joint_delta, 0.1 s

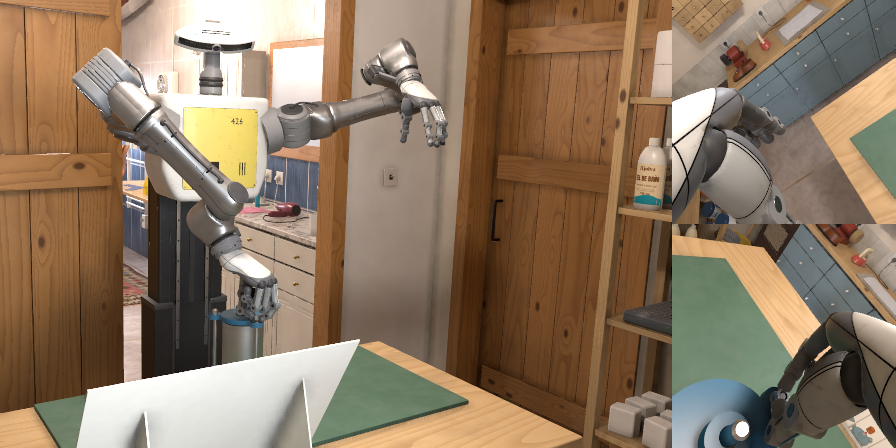R joints 98 49 -122 101 -135 22 -100, 614 -146 184, 0 0 -100, 87 50 0, 1, tips 18 38 122, 19 62 124, 7 48 67, -11 46 60. L joints 69 97 -40 136 86 -79 62, 522 341 553, 0 0 -100, -100 0 0, 104, tips 9 10 133, 25 -112 135, 7 -113 135, -11 -113 131. Torso joints 933. Base. Camera 1878 -829 626, -81 56 -16, 56 83 4

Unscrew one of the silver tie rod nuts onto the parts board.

R493503512506497524513499t501505498i500495498m500500501r500499500 B500500500
